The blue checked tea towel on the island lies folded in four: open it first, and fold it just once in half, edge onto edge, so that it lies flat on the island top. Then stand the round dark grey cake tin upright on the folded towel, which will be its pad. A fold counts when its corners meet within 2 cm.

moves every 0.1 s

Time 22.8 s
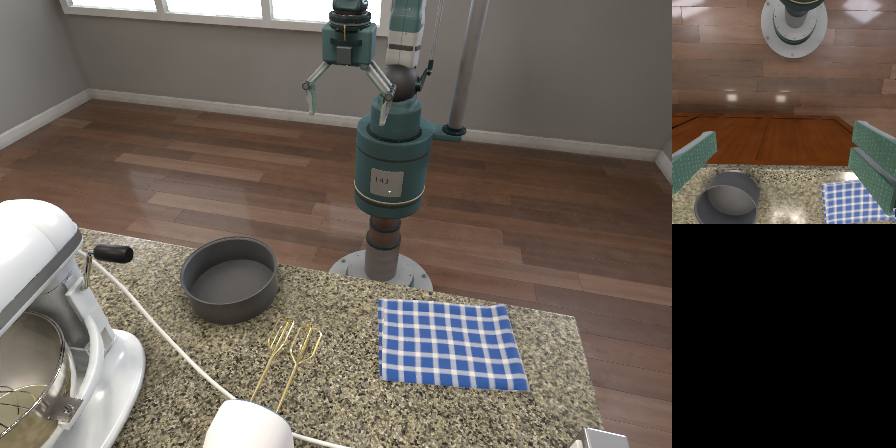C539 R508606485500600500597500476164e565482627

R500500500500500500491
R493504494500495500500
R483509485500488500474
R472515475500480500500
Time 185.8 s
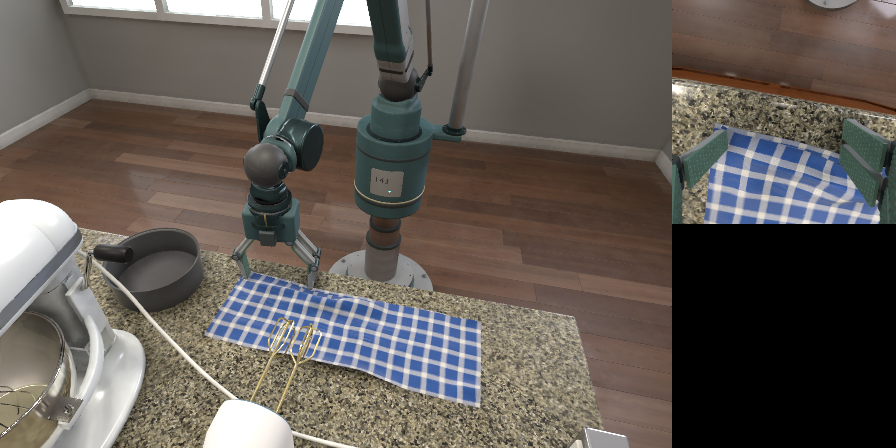C539 R467676419500600499600500491145e520505529

hold
hold
hold
R499490500
R499477500501500501494
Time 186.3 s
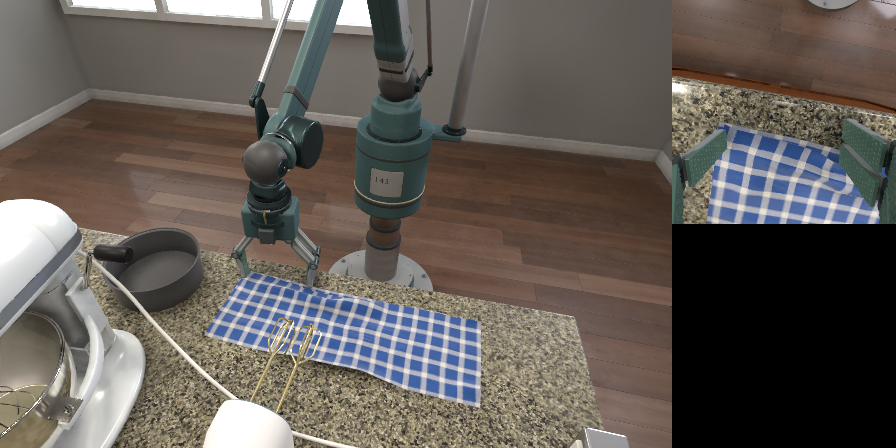C539 R466673418499600500600501491145e520504530

R498468501500498500496
R495465501500495500469
R487458505500487500500
R479452508500478500460
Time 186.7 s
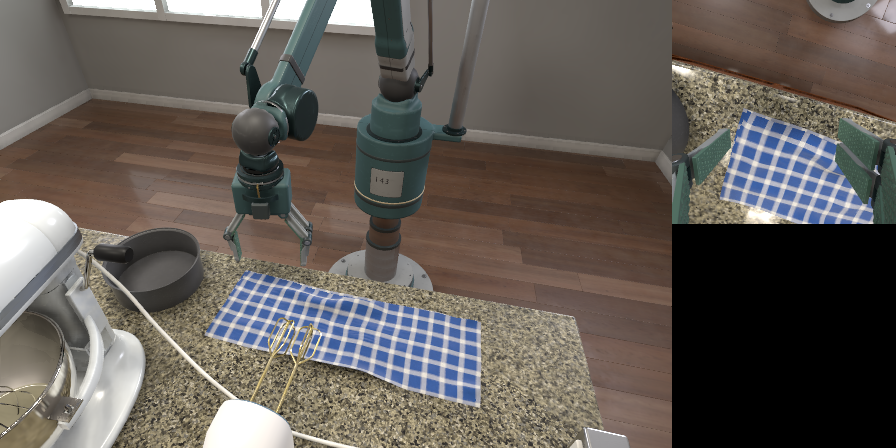C539 R462656420500600500600500506127e523499538

R469453512500472500460
R462459513500469500463
R453472516499468500500
R447484519499468501490
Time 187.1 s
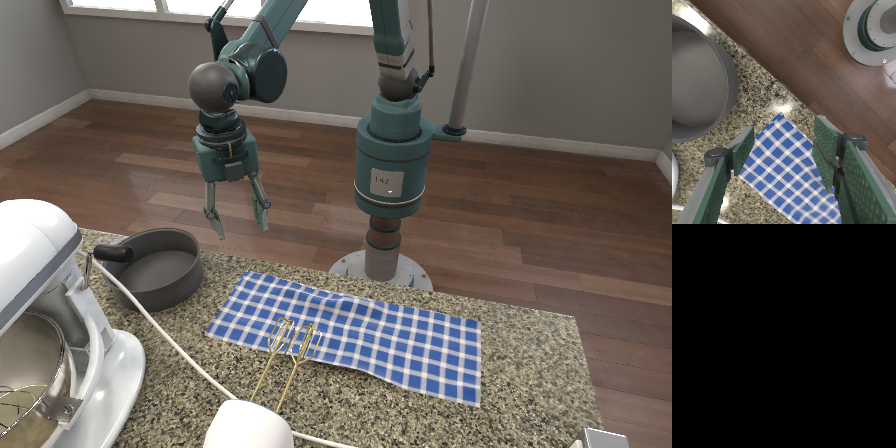C539 R445640426501600500586499550076e521495547

R442493520500468501500
R441496520500468501494
R440497521500468502500
R441498521500469502493
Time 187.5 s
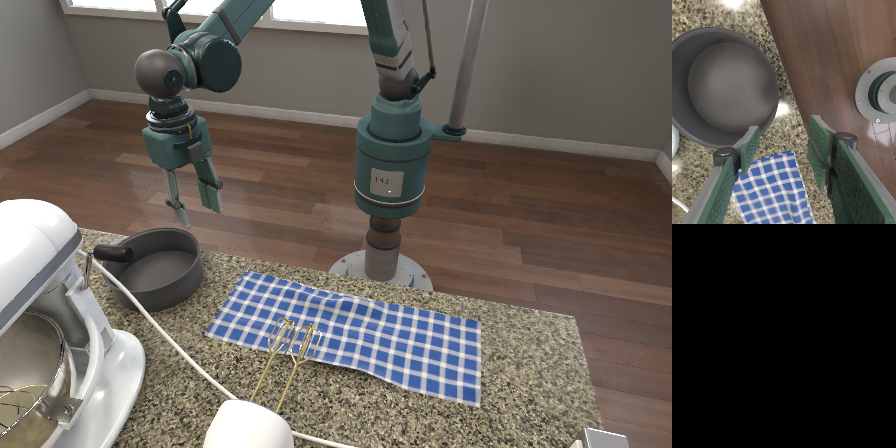C539 R419638435501600499553500585063e511498548

R444501519500470502500
R450506517500473502500
R469517511501484502500
R488525504501495502500
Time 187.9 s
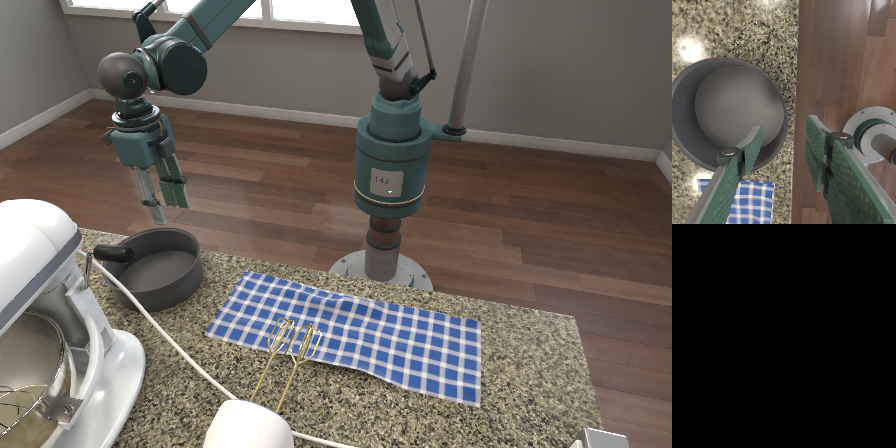C539 R402644441502600500524500597059e502502547

R498518500
hold
hold
R500500500
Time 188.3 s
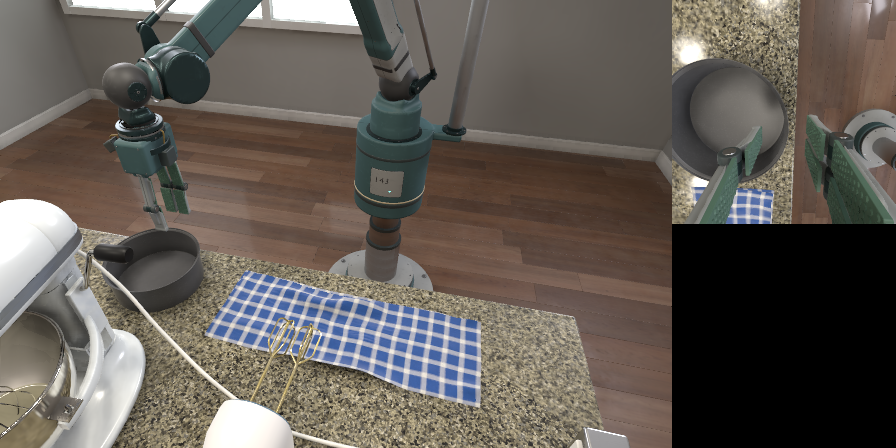C539 R402646441500600500524500597059e500503545

R500502500500500500491
R501514500
R501527499
R501534498
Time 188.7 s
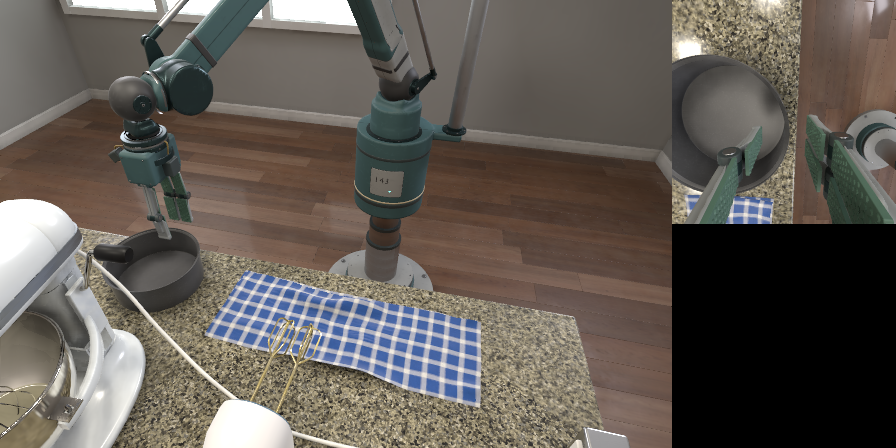C539 R402655441500600500524500597055e499505544

R501534499
R501531500
R500526500
R500515500
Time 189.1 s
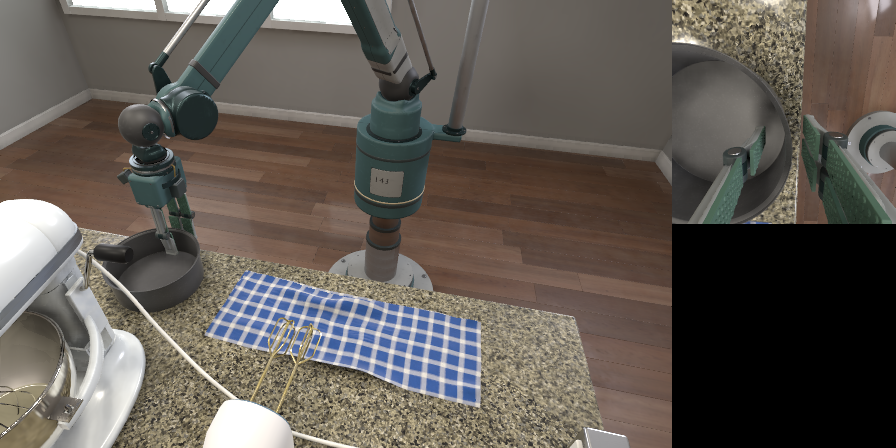C539 R402667441500600500524500597050e495509539

hold
R500500500
R500500500500500500475
hold
hold
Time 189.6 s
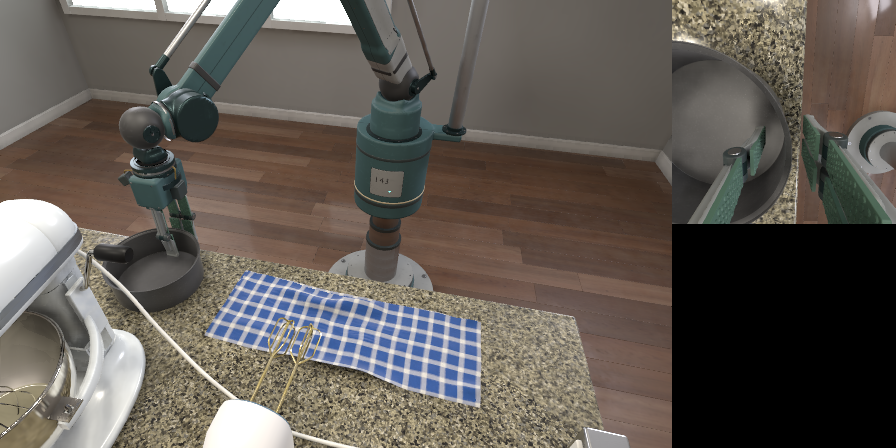C539 R402668441500600500524500597047e494509538

hold
hold
hold
R500500500500500500475
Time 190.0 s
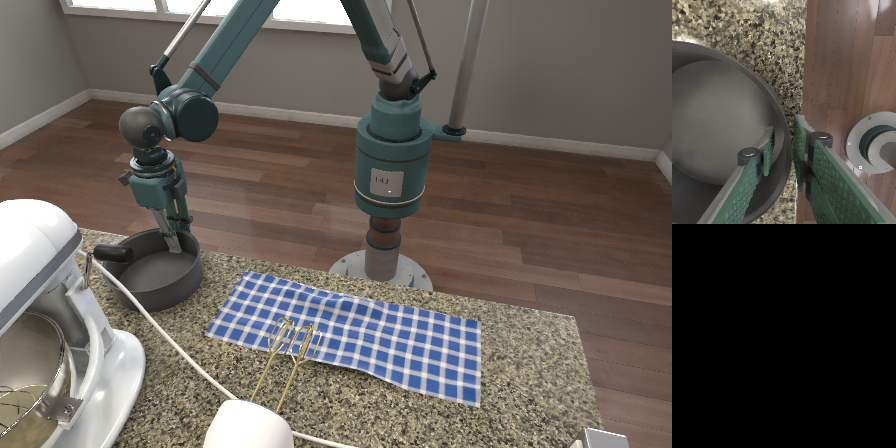C539 R402668441500600500524500597025e494509538

hold
hold
hold
hold
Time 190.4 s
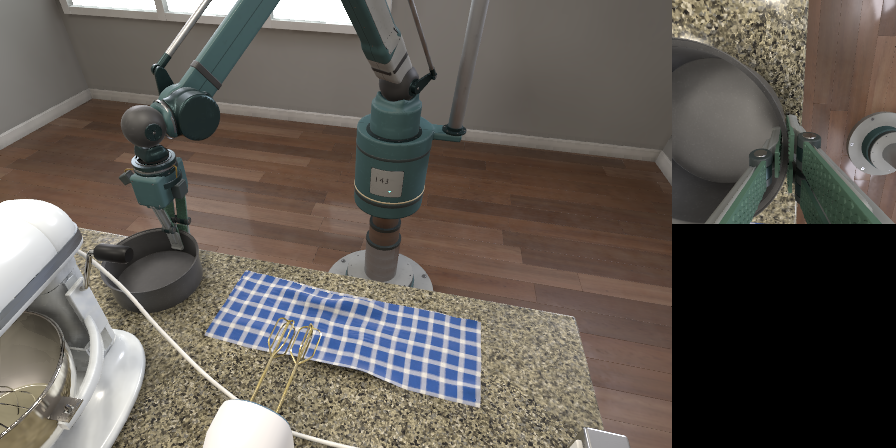C539 R402667441500600498523502597005e495509539

hold
R499485500501500500500
R501469500499501500500
R510463498498501500500
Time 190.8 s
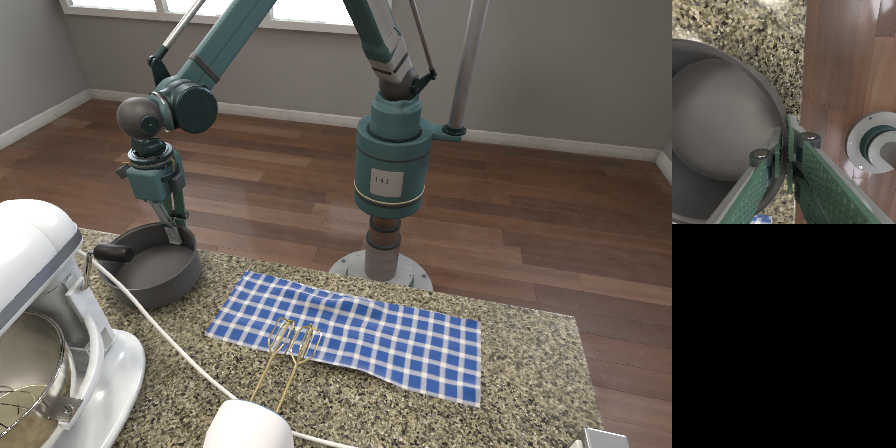C539 R402661441500600499524501597004e497507541

R519465493496500501500
R526475491
R528488492
R518497495
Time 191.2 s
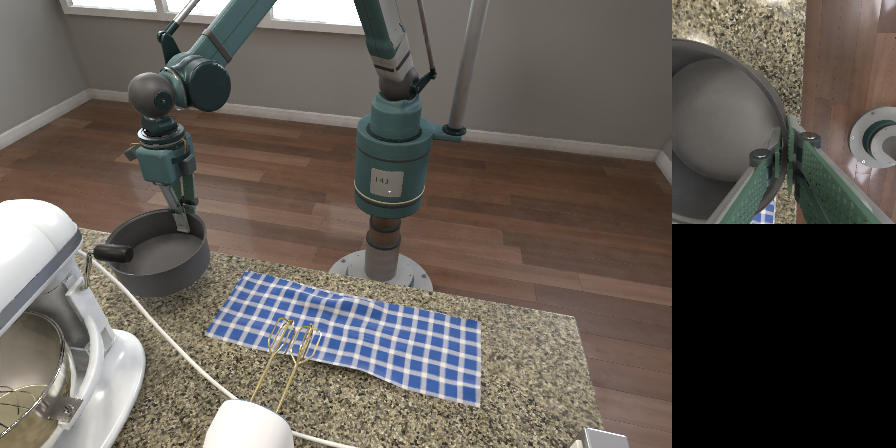C539 R413651437499600496524504597004e505501546

R506499498
hold
hold
R514498496498500501500
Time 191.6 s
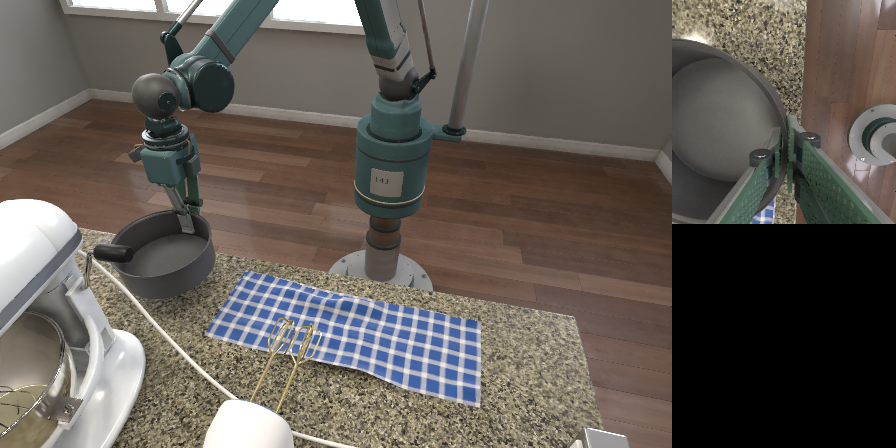C539 R414651437500600496524504597004e506501546

R529498491
R544498487
R552499484
R557499482
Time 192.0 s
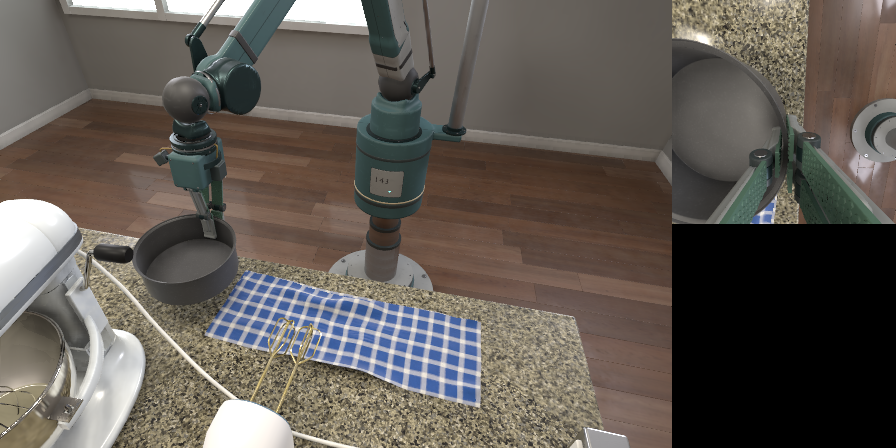C539 R432651431498600496524505597004e514498546

R557499482
R557499481
R557498482
R557498482
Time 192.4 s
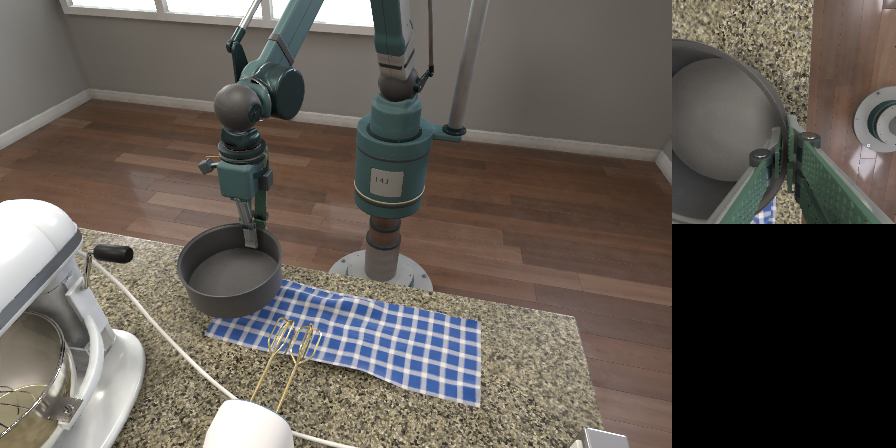C539 R457651423497600496524504597004e524495546

R557499482
R557499481
R557498482
R557499482
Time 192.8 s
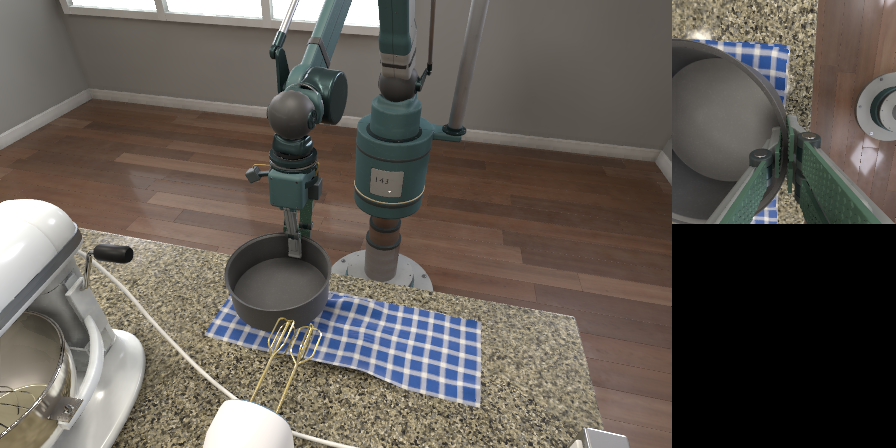C539 R482650415497600496524504597004e533494544

R557500482
R555502482
R549506484
R532518490
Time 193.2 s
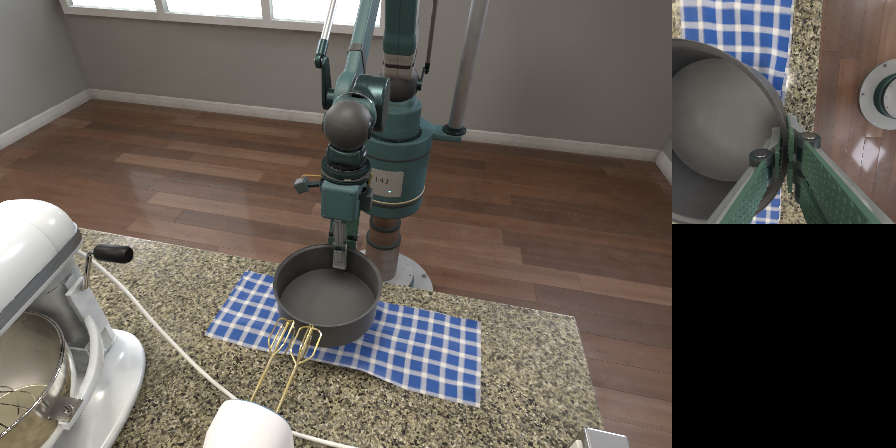C539 R506652408497600496524504597004e540494541

R515528495
R503528498
R500522499498500499500
R499515500
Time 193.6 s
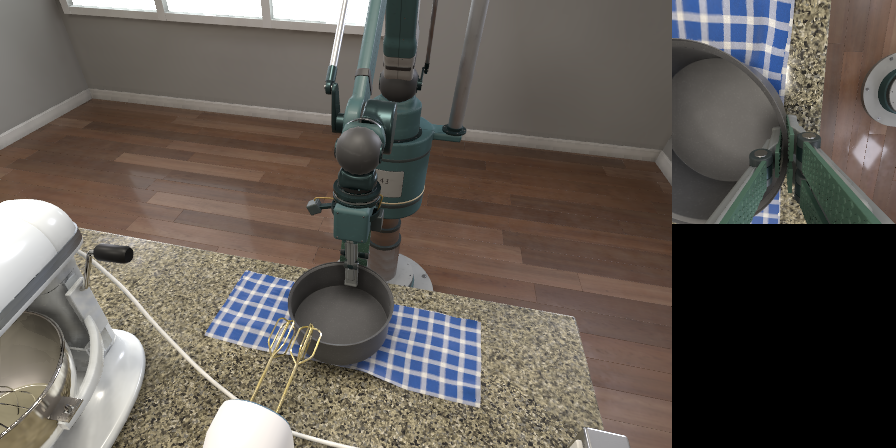C539 R510664407499600495523505597004e539498534

R500510500
R500505500
hold
hold
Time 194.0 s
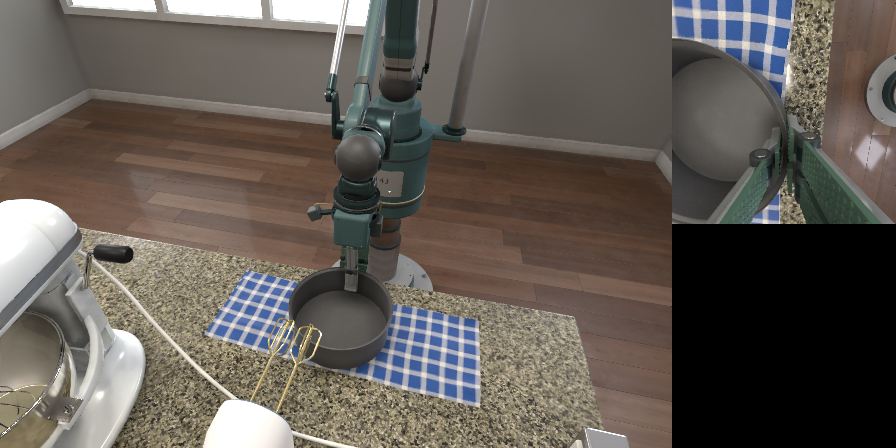C539 R510667406499600494524506597004e539499533

hold
hold
hold
hold
R500500500500500500534
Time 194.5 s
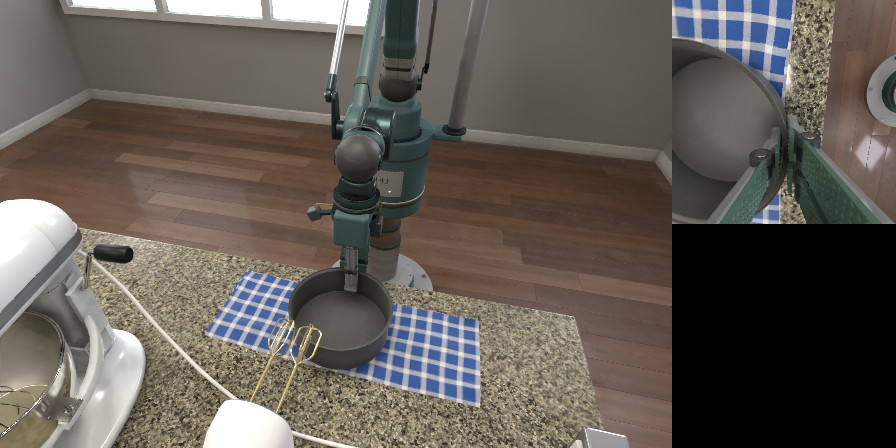C539 R510667406499600494523506597004e539499533

hold
hold
hold
hold
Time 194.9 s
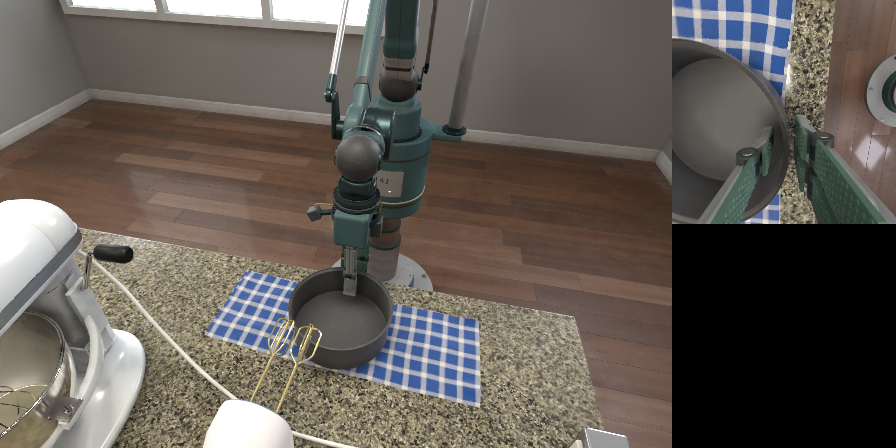C539 R510667406499600494523506597039e539499533

hold
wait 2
R499499500
R499489500
R500476500
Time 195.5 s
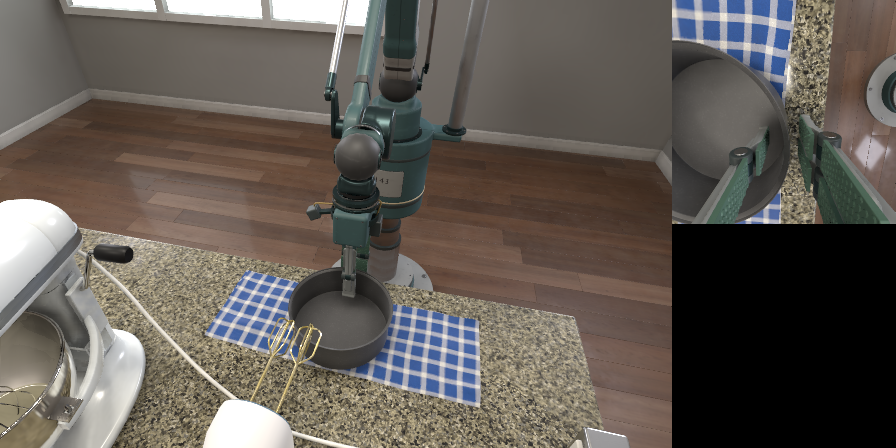C539 R509665406499600494523506597040e539498534

R501466501
R501462502500500500504
R503462509
R506464518500500500515
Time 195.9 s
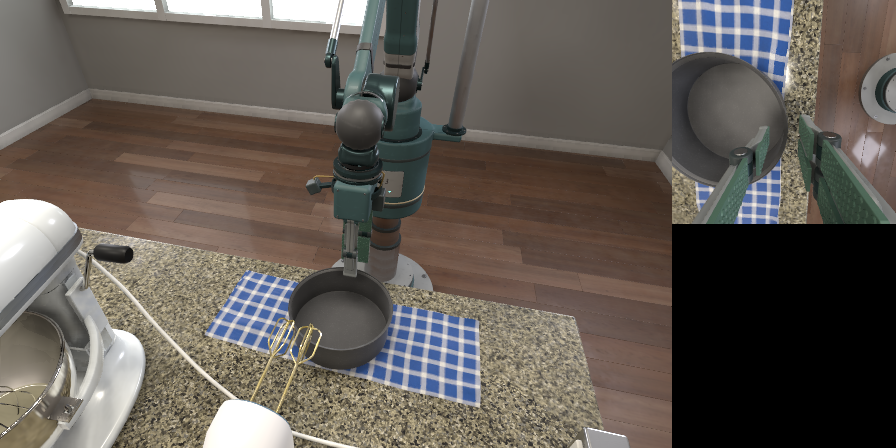C539 R510649408499600495523505597041e541493544

R510469532
R513473544500500500510
R516475550
R516476549500500500509
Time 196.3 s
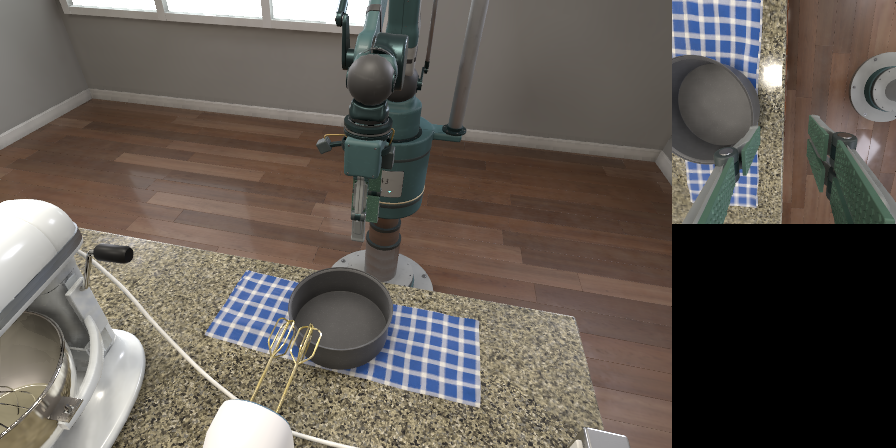C539 R515636425499600494523506597065e547485565

R516477548
R515478547501500500505
R512483538
R509488527
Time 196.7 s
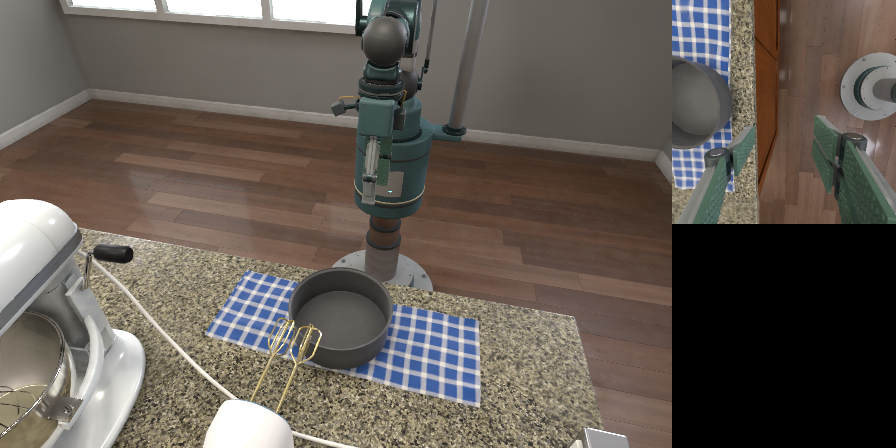C539 R522627445498600493523507597080e552481589

R505494514
hold
hold
R500500500
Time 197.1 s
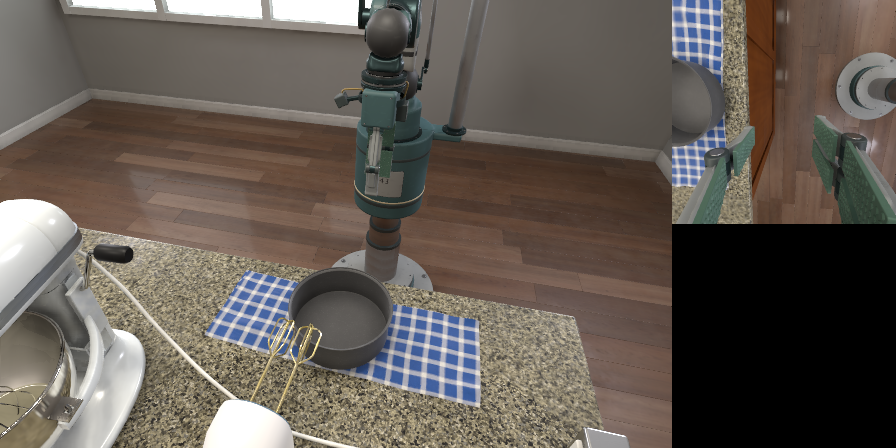C539 R523625448498600494523506597080e553480593

hold
hold
hold
hold
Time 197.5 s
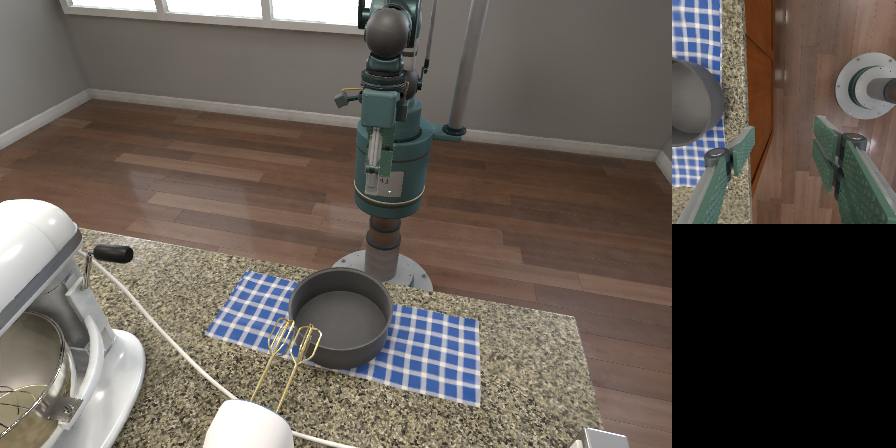C539 R523625448499600495523505597080e553480592

hold
hold
hold
hold
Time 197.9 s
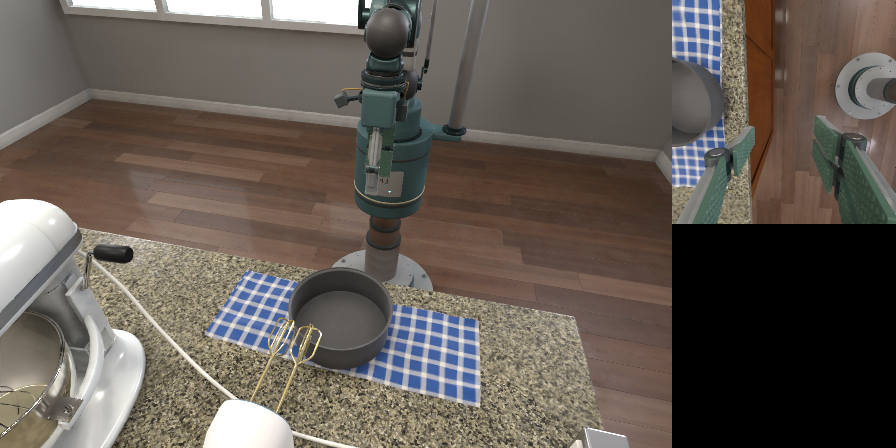C539 R523625448499600495523505597080e553480592

done
